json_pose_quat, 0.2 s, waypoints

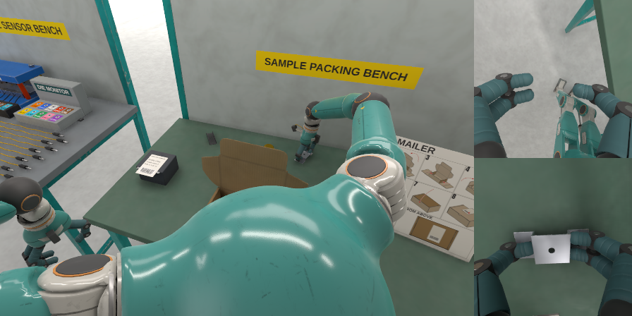R 532 -500 6, 4 2 -100, 45 -89 0, 40, tips 0 -30 129, 12 26 130, -12 26 130. L 329 375 152, 13 5 -99, 42 -91 1, 48, tips 0 33 129, 12 -32 131, -12 -32 131. Base. Camera -163 105 752, 70 -29 -65, -39 -92 -1
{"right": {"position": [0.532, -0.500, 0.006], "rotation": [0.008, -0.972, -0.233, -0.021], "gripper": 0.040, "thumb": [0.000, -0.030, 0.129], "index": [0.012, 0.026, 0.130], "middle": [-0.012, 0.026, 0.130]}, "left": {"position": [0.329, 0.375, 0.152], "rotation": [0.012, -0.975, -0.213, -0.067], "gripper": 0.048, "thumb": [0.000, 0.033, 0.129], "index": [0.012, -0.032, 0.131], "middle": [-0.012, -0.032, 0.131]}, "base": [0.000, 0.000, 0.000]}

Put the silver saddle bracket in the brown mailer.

{"right": {"position": [0.498, -0.440, 0.118], "rotation": [0.004, -0.991, -0.136, -0.017], "gripper": 0.025, "thumb": [0.000, -0.020, 0.125], "index": [0.012, 0.017, 0.127], "middle": [-0.012, 0.017, 0.126]}, "left": {"position": [0.328, 0.375, 0.153], "rotation": [0.011, -0.975, -0.213, -0.067], "gripper": 0.049, "thumb": [0.000, 0.033, 0.130]}}
